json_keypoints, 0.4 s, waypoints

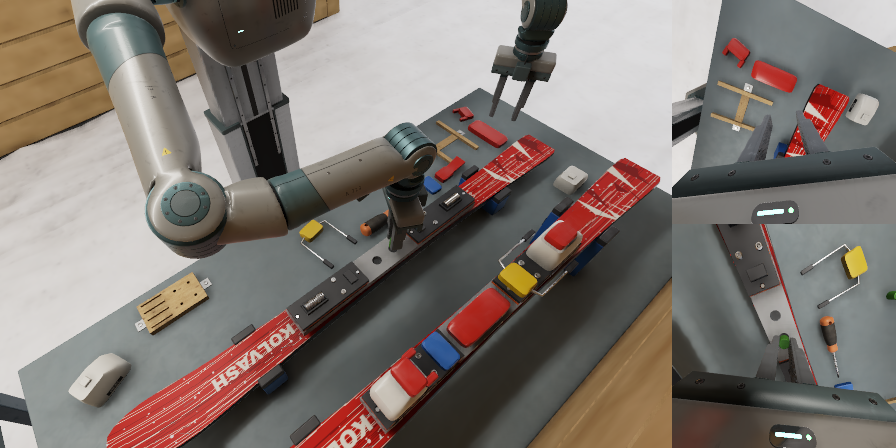R 547 -10 118, 0 0 -100, -88 48 0, 18. L 451 474 144, 0 0 -100, 86 51 0, 45. Base. Camera 833 -361 801, -48 33 -81, 62 78 -4
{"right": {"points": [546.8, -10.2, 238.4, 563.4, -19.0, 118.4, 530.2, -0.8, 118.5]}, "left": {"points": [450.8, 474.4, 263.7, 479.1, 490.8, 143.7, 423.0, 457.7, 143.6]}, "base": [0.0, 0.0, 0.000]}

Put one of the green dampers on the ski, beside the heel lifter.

{"right": {"points": [546.6, -10.0, 234.8, 555.7, -14.5, 114.9, 538.2, -4.9, 114.8]}, "left": {"points": [450.5, 474.5, 263.6, 478.8, 491.0, 143.6, 422.7, 457.9, 143.5]}, "base": [0.0, -0.1, 0.000]}
